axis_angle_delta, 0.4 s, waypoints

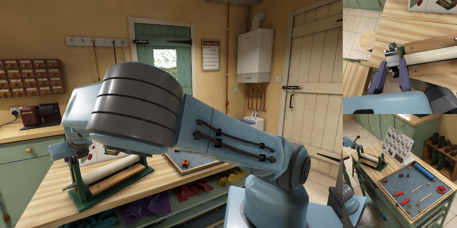R 680 123 1044, 65 -24 -72, -34 -94 0, 27. Base. Camera 144 460 1291, 41 -89 -21, -91 -41 -6

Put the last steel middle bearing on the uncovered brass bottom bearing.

position: -0.2 0.1 -0.9; rotation: -0.34 -0.94 0.00 11.0; gripper: 2.4
base: 0.0 0.0 0.0
